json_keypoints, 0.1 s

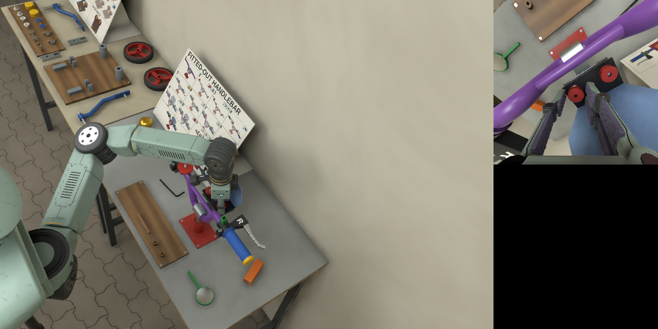R 722 -2 164, 12 0 -99, 54 84 6, 34. Base. Camera 256 -554 1263, 44 45 -78, 82 -56 14
{"arm": {"points": [707.6, -2.2, 283.1, 707.3, -24.8, 162.2, 736.6, 20.2, 165.7]}, "base": [0.0, 0.0, 0.000]}

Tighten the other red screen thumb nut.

{"arm": {"points": [708.0, -2.7, 284.1, 718.5, -29.0, 164.5, 725.4, 24.4, 165.4]}, "base": [0.0, 0.1, 0.000]}
